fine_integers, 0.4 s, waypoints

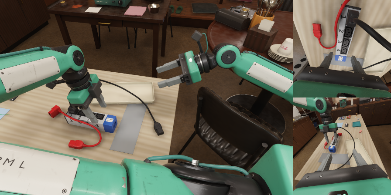R 467 356 165, -21 90 -39, 97 23 0, 69. L 343 546 77, 0 -25 -97, 100 -3 1, 61. Camera -14 297 552, 69 16 -71, 22 -98 0
46694,35591,16530,-12923,-16300,-8585,6900,34332,54564,7718,21157,20569,-2601,6085

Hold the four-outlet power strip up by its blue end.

46702,35598,16517,-12884,-16340,-8581,6900,34293,54712,6694,21158,20566,-2604,5225
